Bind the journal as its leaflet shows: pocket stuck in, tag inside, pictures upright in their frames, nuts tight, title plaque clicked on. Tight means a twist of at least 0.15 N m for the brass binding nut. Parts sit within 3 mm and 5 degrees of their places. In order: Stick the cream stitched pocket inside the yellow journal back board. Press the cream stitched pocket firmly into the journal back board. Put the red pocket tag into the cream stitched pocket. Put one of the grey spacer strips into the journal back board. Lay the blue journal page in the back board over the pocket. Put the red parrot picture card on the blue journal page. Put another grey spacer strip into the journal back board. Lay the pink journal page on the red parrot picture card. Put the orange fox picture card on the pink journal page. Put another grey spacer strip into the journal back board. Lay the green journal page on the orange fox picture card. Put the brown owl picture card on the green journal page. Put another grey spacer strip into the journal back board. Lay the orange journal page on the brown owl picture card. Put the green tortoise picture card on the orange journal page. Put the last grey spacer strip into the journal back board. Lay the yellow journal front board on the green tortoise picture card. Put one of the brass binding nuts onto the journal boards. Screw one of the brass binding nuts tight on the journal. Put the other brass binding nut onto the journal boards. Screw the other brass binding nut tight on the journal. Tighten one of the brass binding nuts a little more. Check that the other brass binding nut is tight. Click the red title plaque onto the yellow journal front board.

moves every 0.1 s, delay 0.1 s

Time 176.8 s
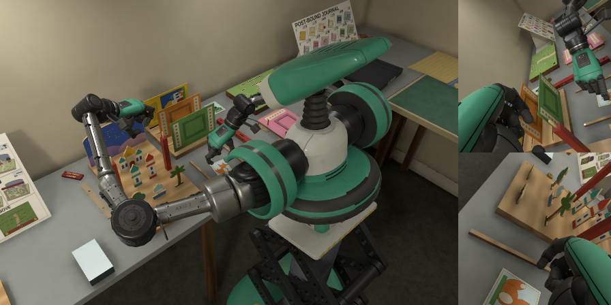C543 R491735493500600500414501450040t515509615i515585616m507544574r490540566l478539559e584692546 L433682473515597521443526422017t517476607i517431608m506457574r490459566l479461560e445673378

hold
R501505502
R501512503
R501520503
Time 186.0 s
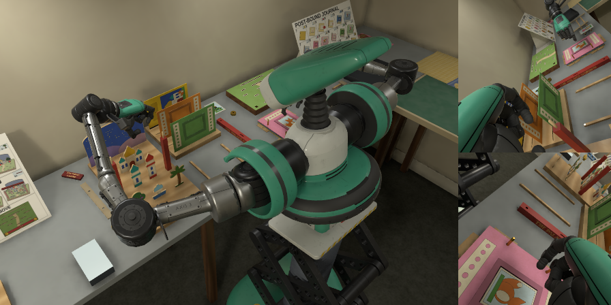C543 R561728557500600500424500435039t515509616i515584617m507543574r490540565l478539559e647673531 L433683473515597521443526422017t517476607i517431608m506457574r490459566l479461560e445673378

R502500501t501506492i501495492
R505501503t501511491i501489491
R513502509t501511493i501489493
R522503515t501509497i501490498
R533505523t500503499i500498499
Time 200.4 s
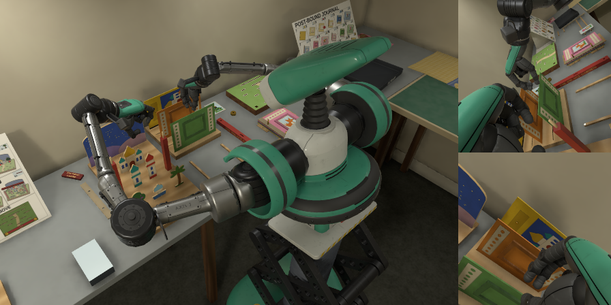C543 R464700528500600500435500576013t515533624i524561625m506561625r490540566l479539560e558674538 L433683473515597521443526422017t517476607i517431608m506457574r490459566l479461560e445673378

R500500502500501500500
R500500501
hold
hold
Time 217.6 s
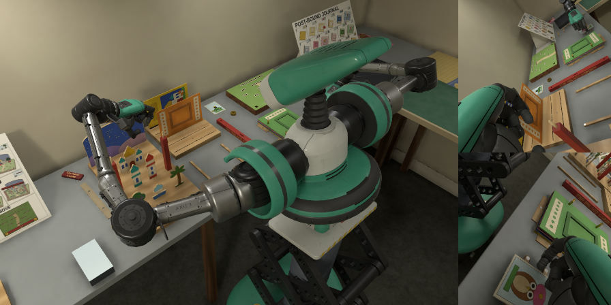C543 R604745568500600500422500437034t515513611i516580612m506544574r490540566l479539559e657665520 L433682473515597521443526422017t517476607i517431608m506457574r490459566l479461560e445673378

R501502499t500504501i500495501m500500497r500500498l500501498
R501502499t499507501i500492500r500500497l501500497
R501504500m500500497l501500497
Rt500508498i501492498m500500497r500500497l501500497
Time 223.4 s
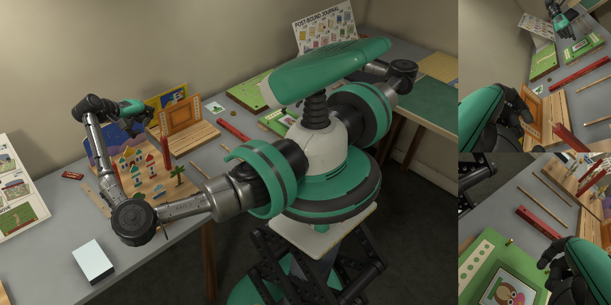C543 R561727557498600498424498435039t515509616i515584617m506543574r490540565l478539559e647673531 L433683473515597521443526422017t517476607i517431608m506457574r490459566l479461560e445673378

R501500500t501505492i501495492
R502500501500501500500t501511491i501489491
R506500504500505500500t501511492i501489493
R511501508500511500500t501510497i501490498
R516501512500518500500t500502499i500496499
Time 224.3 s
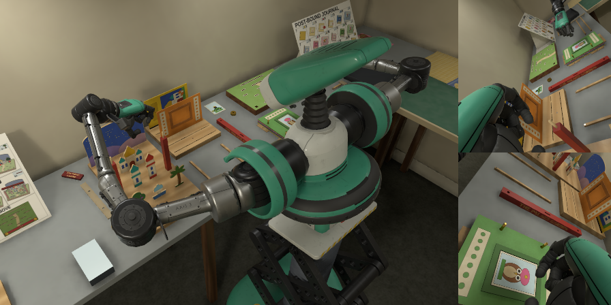C543 R570728564498600499407498463015t516525606i518566606m506543573r490540565l479539559e654667523 L433682473515597521443526422017t517476607i517431608m506457574r490459566l479461560e445673378

R527503520500529500500t501509497i502491496m500500497r500500497l500500498
R527502521500529500500t500501500i500499500m500501500r500500499l500500501
R527502520500529499500t500499501i499504501m500500501r500500501l500500501
R527502521500529499500i499506502m500500502
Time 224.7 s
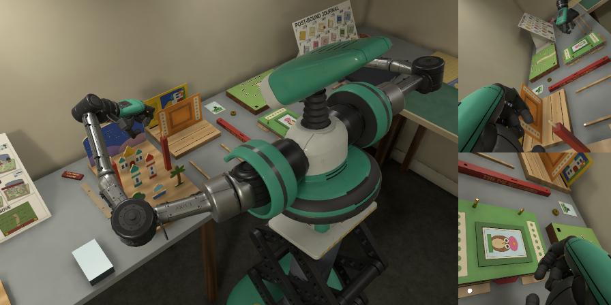C543 R581729572498600499400498503009t517529605i518562605m506543572r490540564l479539558e660661515 L433683473515597521443526422017t517476607i517431608m506457574r490459566l479461560e445673378

R526502521501529499500r500500501
R526502520501529500500
R526502520501529500500
R527502521500529499500
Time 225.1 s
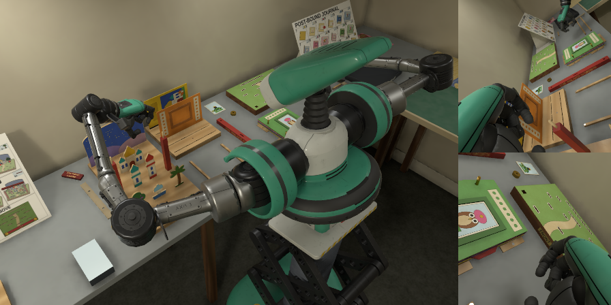C543 R592730581498600500410498543015t517526606i517568607m506543574r490540566l479539560e662656509 L433683473515597521443526422017t517476607i517431608m506457574r490459566l479461560e445673378

R527503521500529499500
R527503521500530499500
R527503521500530499500
R527502520500530499500
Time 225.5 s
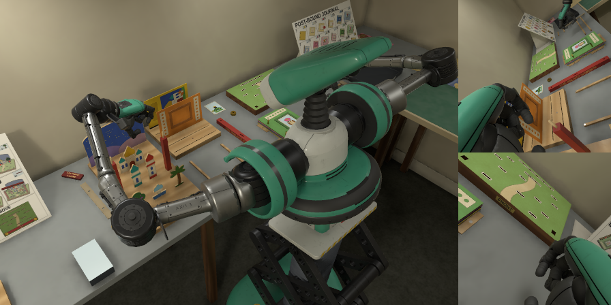C543 R603731589498600500435499576015t517526606i517568607m506543574r490540566l479539560e661649507 L433682473515597521443526422017t517476607i517431608m506457574r490459566l479461560e445673378

R527502521501529499500
R527502521501529500500
R527502521500530500500
R528502521500530499500
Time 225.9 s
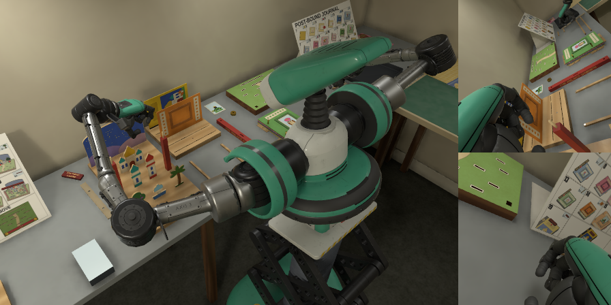C543 R614732598499600500470499595015t517526606i517568607m506543574r490540566l479539560e655641510 L433683473515597521443526422017t517476607i517431608m506457574r490459566l479461560e445673378

R528502522500530499500
R528503521501530499500
R527502521500530499500
R527502521500530499500
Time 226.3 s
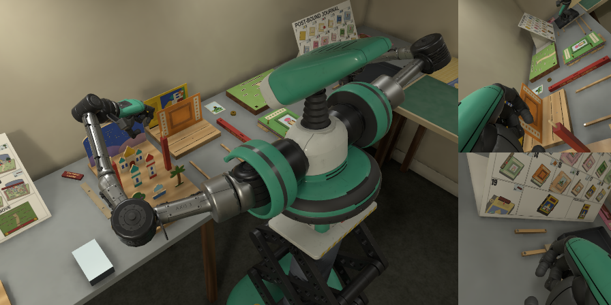C543 R625733606499600500511500599015t517526606i517568607m506543574r490540566l479539560e654643514 L433682473515597521443526422017t517476607i517431608m506457574r490459566l479461560e445673378

R527502521500530499500
R527503521500529499500
R526503520500529499500
R523503518500526499500
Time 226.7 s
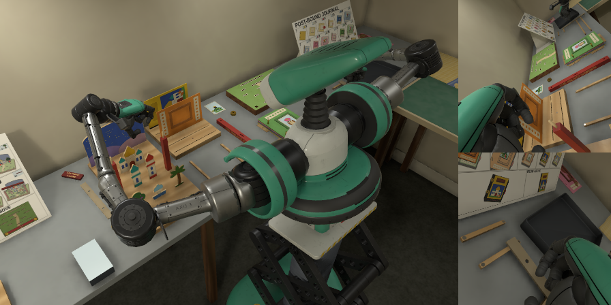C543 R636734615499600500550500586015t517526606i517568607m506543574r490540566l479539560e653651520 L433682473515597521443526422017t517476607i517431608m506457574r490459566l479461560e445673378

R519502514500521499500
R513502510500515500500
R507501505500509500500
R503500502
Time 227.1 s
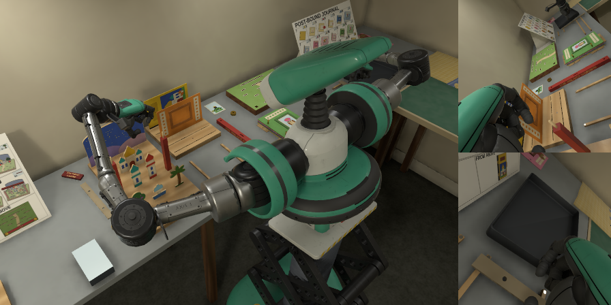C543 R644735621500600500574500567015t517526606i517568607m506543574r490540566l479539560e651662526 L433683473515597521443526422017t517476607i517431608m506457574r490459566l479461560e445673378

hold
hold
hold
R501505499
R502511498
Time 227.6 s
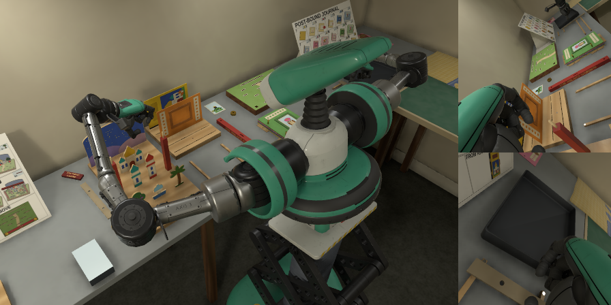C543 R645735622500600500576500565015t517526606i517568607m506543574r490540566l479539560e651664526 L433682473515597521443526422017t517476607i517431608m506457574r490459566l479461560e445673378

R502518498
R502521498
R501519498
R500514499
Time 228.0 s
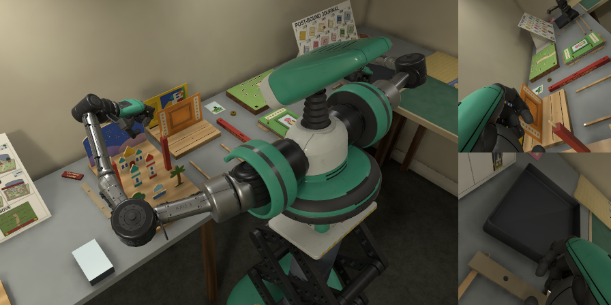C543 R645741621500600500576500565015t517526606i517568607m506543574r490540566l479539560e651666527 L433682473515597521443526422017t517476607i517431608m506457574r490459566l479461560e445673378

R500508500
R500505500
hold
hold
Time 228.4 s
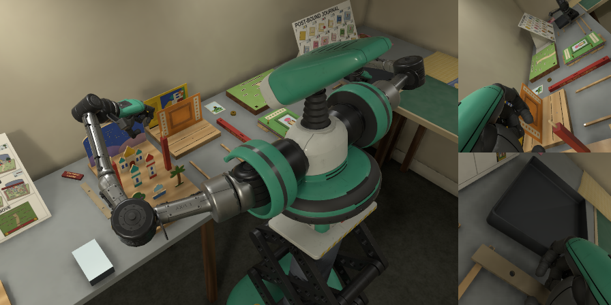C543 R645746621500600500576500565015t517526606i517568607m506543574r490540566l479539560e650668527 L433682473515597521443526422017t517476607i517431608m506457574r490459566l479461560e445673378

hold
R500500500t500503500i500498500
R500501500t500505500i500496500
Ri500496500
R500499500i500495500
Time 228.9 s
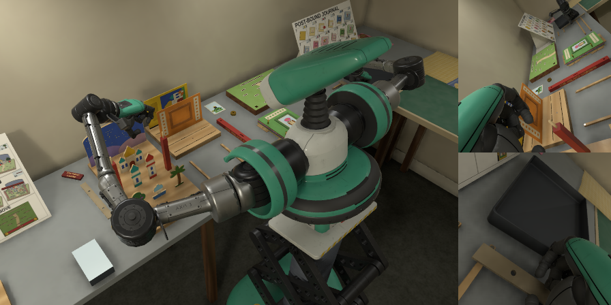C543 R645746621500600500576500565010t517529606i517566607m506543574r490540566l479539560e650668527 L433682473515597521443526422017t517476607i517431608m506457574r490459566l479461560e445673378

Ri501495500
Rt500497500i500499500
Rt500501499i500499499m500500499r500500499l500500499
Ri500498498m500500497r500500497l500500497
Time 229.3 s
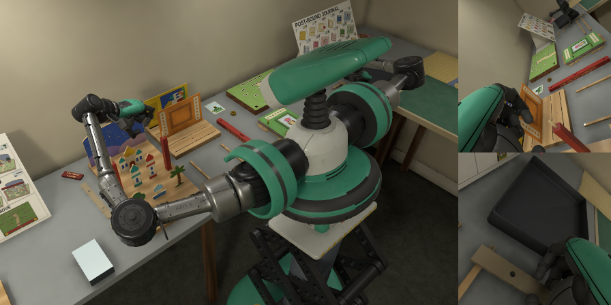C543 R645746621500600500576500565009t517529607i518563608m506543574r490540566l479539560e650668527 L433682473515597521443526422017t517476607i517431608m506457574r490459566l479461560e445673378

Rt501505498i501495498
Rt501505498m500500497r500500497l501500497
Rt501505498i501494498m500500497r500500497l501501498
Rt501506497i501493497m500500497l501501498
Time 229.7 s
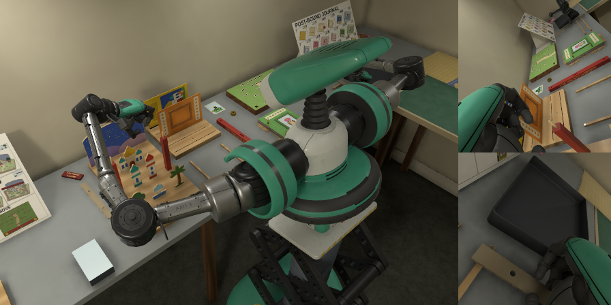C543 R645746621500600500576500565008t517530606i518563608m506543571r490540563l479539556e650668527 L433683473515597521443526422017t517476607i517431608m506457574r490459566l479461560e445673378

Rt500507497i501492497m500500497r500500497l500501498
Rm500500497l500500498
R501499500t501507497m500500497r500501497l500500498
R501497500
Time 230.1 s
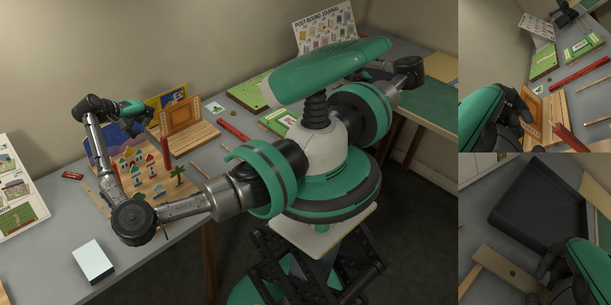C543 R645746621500600500576500565008t517530607i518563608m506543567r490540559l479540554e650668527 L433683473515597521443526422017t517476607i517431608m506457574r490459566l479461560e445673378

R500496500m500501497r500501498l500501498
R499494500
R500492499
R498488498500498500500t500507496m500501499r500501499l500501499
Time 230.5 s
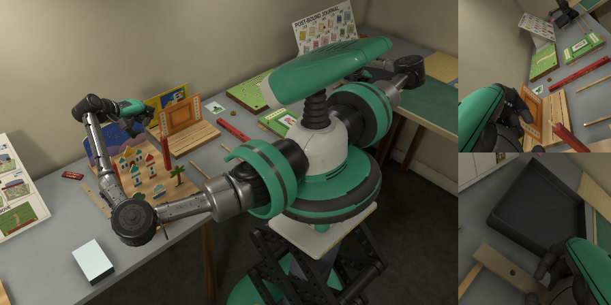C543 R645744621500600500576500565008t518530607i518562608m506544563r490541557l478541552e651667527 L433683473515597521443526422017t517476607i517431608m506457574r490459566l479461560e445673378

R495486495500495500500
R489484491500490500500
R482484486500483500500r499501499
R476485480500477500500
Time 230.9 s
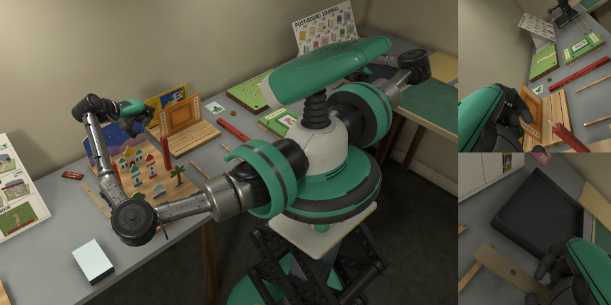C543 R642739618500600501569499572009t518530607i518562608m506545563r490542556l478542551e652661525 L433682473515597521443526422017t517476607i517431608m506457574r490459566l479461560e445673378

R472486476500472500500
R470487474499470500500
R469487474499470501500
R468487474499470501500
